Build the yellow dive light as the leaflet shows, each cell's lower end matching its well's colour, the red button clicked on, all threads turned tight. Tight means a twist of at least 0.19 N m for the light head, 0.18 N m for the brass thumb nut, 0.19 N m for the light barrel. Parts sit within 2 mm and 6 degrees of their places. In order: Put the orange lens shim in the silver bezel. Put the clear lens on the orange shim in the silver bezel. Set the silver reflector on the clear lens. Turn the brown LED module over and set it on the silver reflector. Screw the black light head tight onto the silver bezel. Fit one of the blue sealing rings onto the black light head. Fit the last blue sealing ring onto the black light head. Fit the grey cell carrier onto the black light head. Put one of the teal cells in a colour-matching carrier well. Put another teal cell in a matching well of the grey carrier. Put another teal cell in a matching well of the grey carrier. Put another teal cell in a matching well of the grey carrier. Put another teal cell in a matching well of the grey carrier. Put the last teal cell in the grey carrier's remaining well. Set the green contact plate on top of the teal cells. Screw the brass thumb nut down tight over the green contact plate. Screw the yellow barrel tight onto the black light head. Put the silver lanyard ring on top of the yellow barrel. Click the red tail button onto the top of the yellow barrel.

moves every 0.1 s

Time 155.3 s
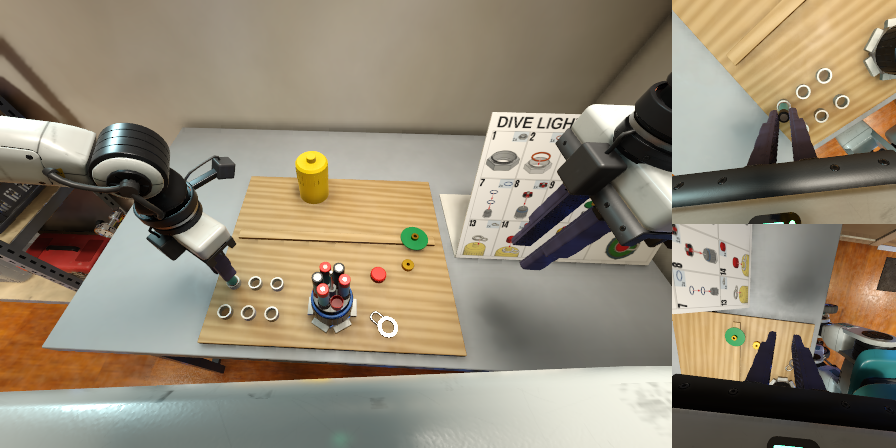C555 R566579293500600500493500400025e632530264 L449614303500600500584500446017e386516277 E498555

L502482500500495500500
L507473498500492500500
L513468495500490500500
L522466492500488500500e514478504
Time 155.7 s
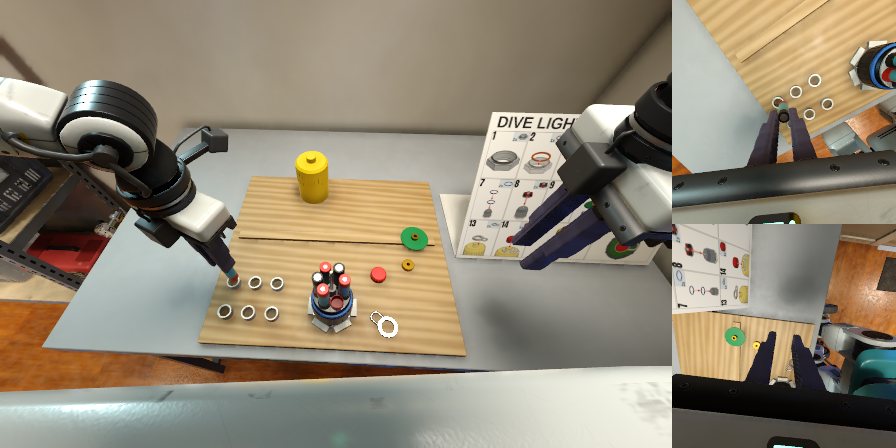C555 R566579293500600500493500400025e632530264 L454602302500600500591500458017e387511275 E498555

L530467491500487500500e520475508
L535468489500487500500e526476511
L538469488499487500500e529476511
L538470487499487500500e531476510
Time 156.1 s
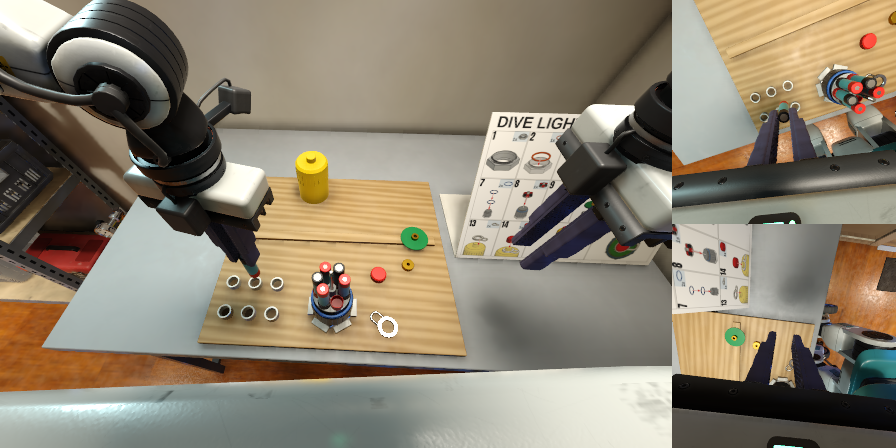C555 R566579293500600500493500400025e632530264 L469587297499600500597501478017e398499280 E498555

L538470488500487499500e532476506
L539470488500487499500
L539470487499487499500
L539470487499487500500
